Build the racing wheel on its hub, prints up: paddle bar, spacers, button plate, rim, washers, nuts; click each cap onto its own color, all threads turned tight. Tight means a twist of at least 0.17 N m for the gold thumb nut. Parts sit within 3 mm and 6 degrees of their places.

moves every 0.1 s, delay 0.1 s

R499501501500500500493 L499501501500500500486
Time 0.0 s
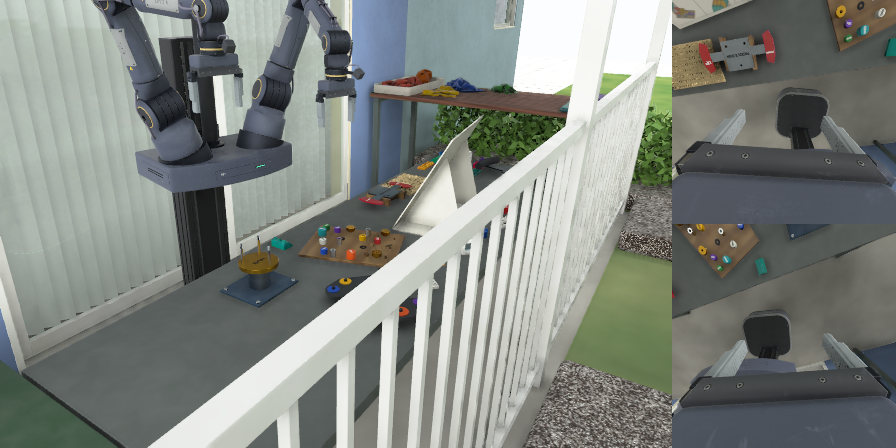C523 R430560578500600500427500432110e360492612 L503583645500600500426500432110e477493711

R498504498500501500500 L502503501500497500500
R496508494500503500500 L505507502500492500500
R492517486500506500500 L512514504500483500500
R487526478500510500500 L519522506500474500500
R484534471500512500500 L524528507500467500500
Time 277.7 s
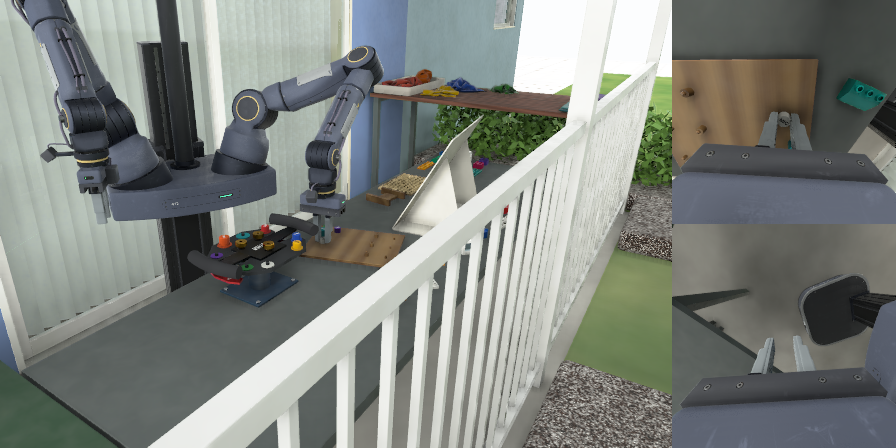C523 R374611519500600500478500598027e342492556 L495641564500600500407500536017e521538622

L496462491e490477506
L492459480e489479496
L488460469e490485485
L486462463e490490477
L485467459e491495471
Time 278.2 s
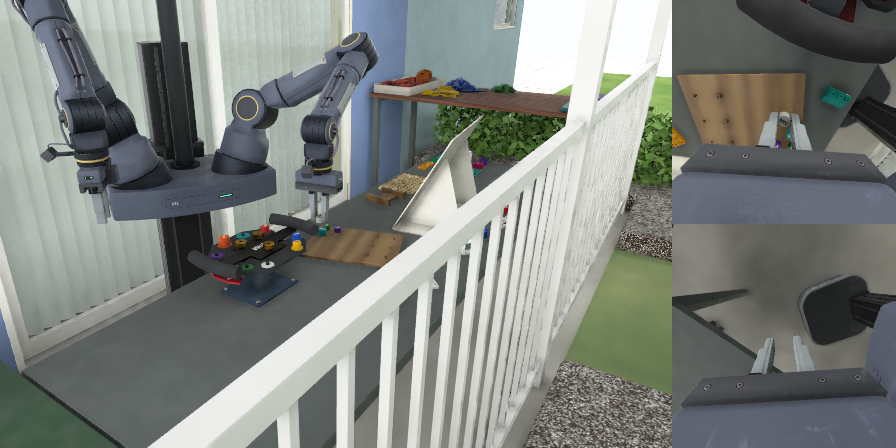C523 R374611519500600500478500598027e342492556 L492623555500600500407500536017e516529618

L483472455e491500465
L482480452e490505459
L481490449e488511454
L481496447e486515452
L480499447e482516451
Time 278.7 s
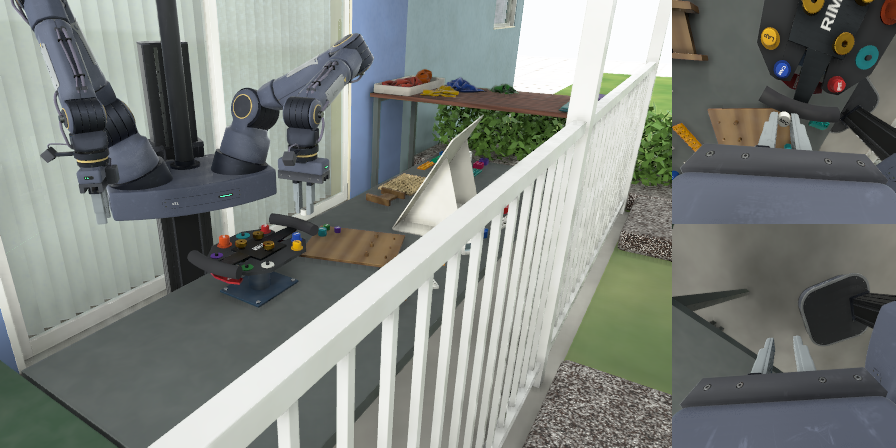C523 R374611519500600500478500598027e342492557 L484612530500600501407499536017e511533597

L480500447499499499500e478516452
L480500446e474517453
L481500447e470518455
L481500446
L482501450
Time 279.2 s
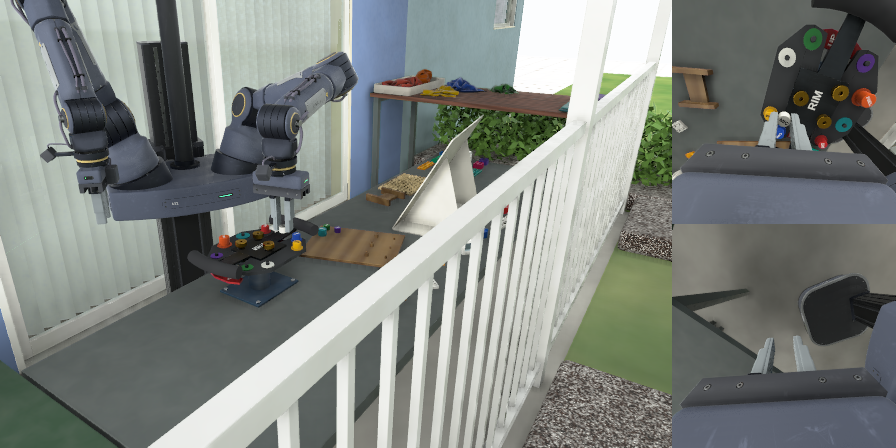C523 R373611519500600500478500598027e342492557 L474612502500600501406500535017e497543573

L484504457
L489507470
L494508483
L499506493
hold
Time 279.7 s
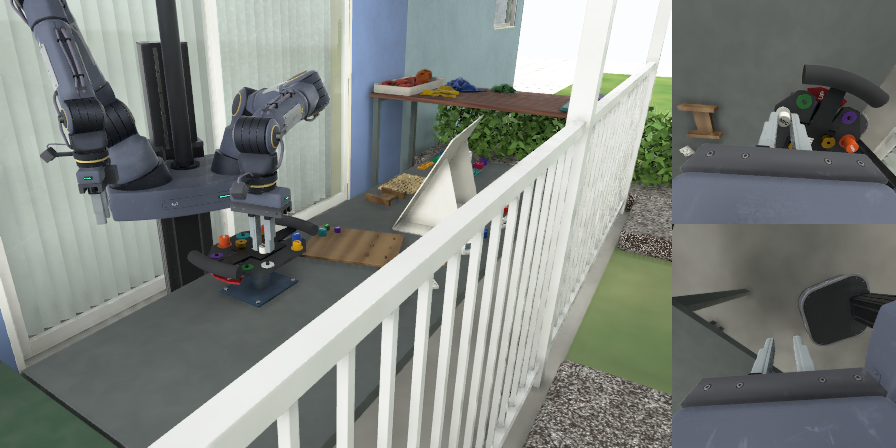C523 R373611519500600500478500598027e342492557 L468614485501600500406500535017e485549561

L500501501
hold
hold
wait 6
L501503504
L502506507500500501500
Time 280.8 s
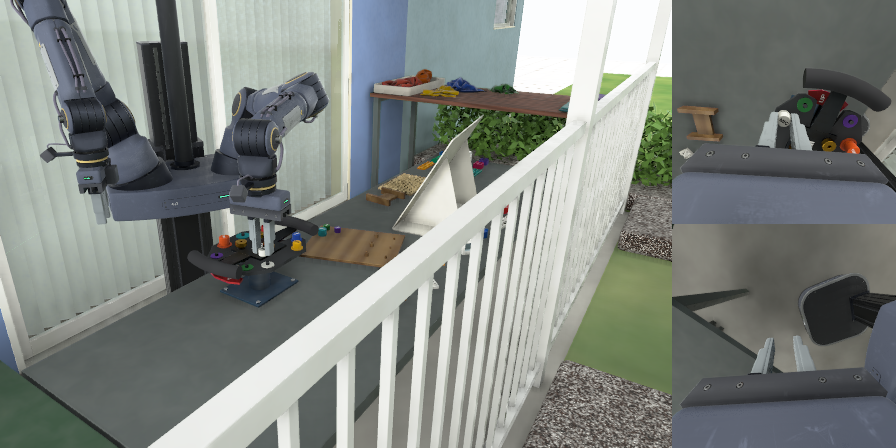C523 R373611519500600500478500598027e342492557 L468614485501600500406501535017e486549562

L503510510
L503512510
L502513508
L501510504
L500508501
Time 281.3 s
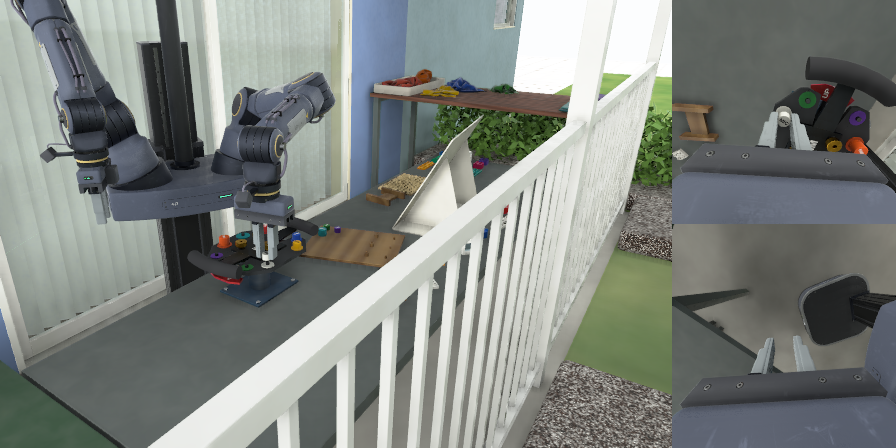C523 R373611519500600500478500598027e342492557 L469620489500600500406500535017e490550564

L500505501
L500503501
hold
L500501501
hold
hold
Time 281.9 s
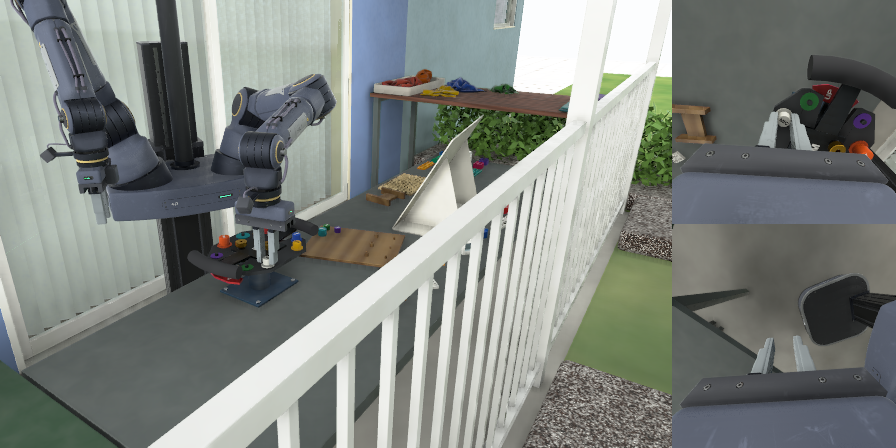C523 R373611519500600500478500598027e342492557 L469621489500600500406500535017e490551564

L500503501
L500506501
L500508501
L500511501
L500514501
L500517501
L500519501
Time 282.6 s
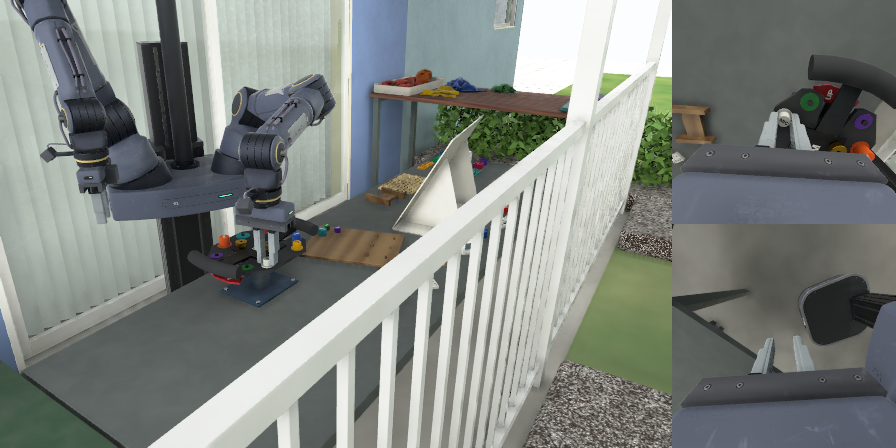C523 R373611520500600500478500598027e342492556 L469622489500600500406500535017e489551563

L500520501
hold
L500521501
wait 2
L500505500
L500507501
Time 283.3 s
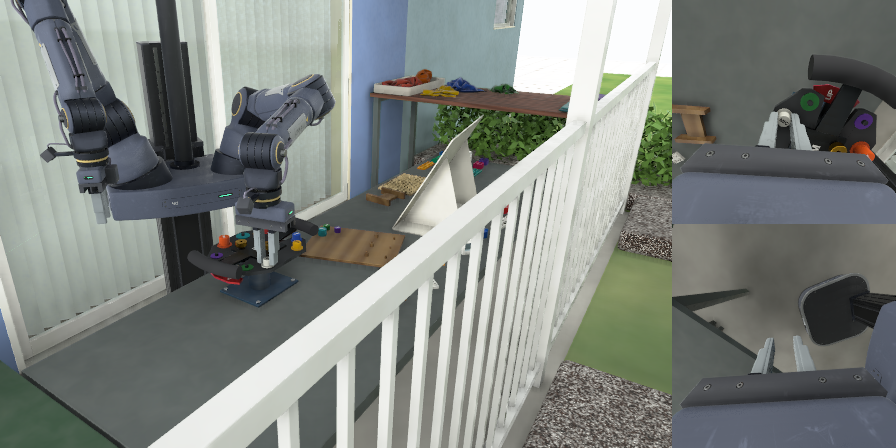C523 R373611520500600500478500598027e342492556 L469622489500600500406500535017e489551563

L500506501
L500504501500500500510
L500504501500500500508
hold
hold
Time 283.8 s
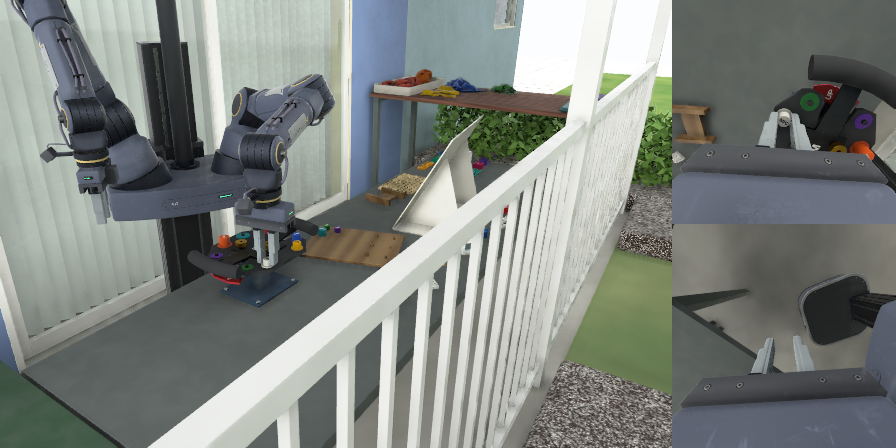C523 R373611519500600500478500598027e342492557 L469622489500600500406500535026e489551563

L500500501
L500493501
L500486502
L501478507
L504475516
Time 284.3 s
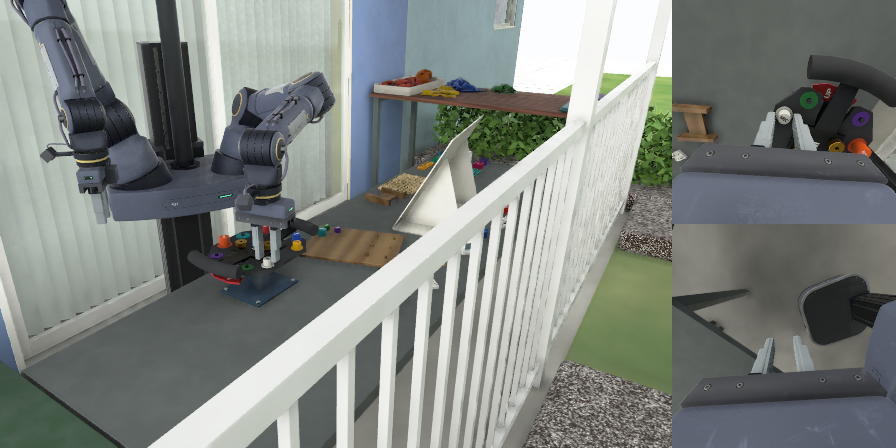C523 R373611519500600500478500598027e342492557 L469617490500600500406500535025e490548565

L509480530e522479524
L513491544500500500507e531479534
L516499554e534480541
L517502558e531480545
L517503559e527480547
